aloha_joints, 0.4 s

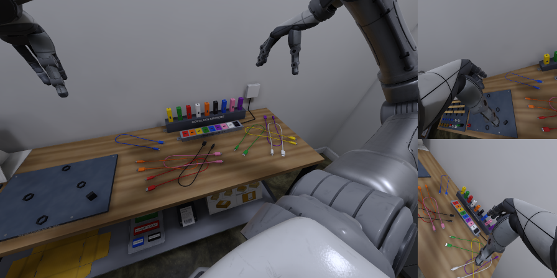R joints -25 87 73 120 100 -98 24, 374 -562 397, 0 0 -100, 100 0 0, 104, tips 9 -10 133, 25 112 135, 7 113 135, -11 113 131. L joints 108 41 -65 105 79 -97 87, 616 -25 410, 0 0 -100, -100 0 0, 87, tips 9 10 133, 20 -112 135, 5 -74 125, -13 -79 128. Torso joints 649. Base. Head -40 42. Camera 117 -57 554, 56 -48 -67, -65 -76 0
[1.882, 0.712, -1.137, 1.840, 1.377, -1.690, 1.510, 0.84, 0.009, 0.010, 0.133, 0.020, -0.112, 0.135, 0.005, -0.074, 0.125, -0.013, -0.079, 0.128, -0.439, 1.524, 1.274, 2.096, 1.745, -1.719, 0.421, 1.00, 0.009, -0.010, 0.133, 0.025, 0.112, 0.135, 0.007, 0.113, 0.135, -0.011, 0.113, 0.131, 0.649, 0.000, 0.000, 0.000, -0.705, 0.737]

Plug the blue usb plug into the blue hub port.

[1.882, 0.712, -1.137, 1.840, 1.377, -1.690, 1.510, 0.70, 0.009, 0.010, 0.133, 0.017, -0.113, 0.135, 0.007, -0.047, 0.083, -0.011, -0.043, 0.072, -0.439, 1.524, 1.274, 2.096, 1.745, -1.719, 0.421, 1.00, 0.009, -0.010, 0.133, 0.025, 0.112, 0.135, 0.007, 0.113, 0.135, -0.011, 0.113, 0.131, 0.649, 0.000, 0.000, 0.000, -0.705, 0.737]
